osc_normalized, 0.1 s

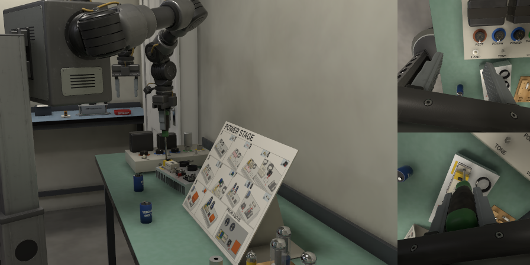R 470 52 205, 0 0 -100, 88 47 0, 29. L 438 271 311, 0 0 -100, 82 -57 0, 60. Base. Camera -441 -1248 490, 63 76 -19, 77 -64 -1

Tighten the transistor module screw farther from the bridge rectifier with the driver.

[0.000, 0.001, -0.011, -0.001, 0.000, -0.085, 0.99, 0.000, 0.000, 0.000, 0.000, 0.000, 0.000, -0.10, 0.000, 0.000, 0.000]
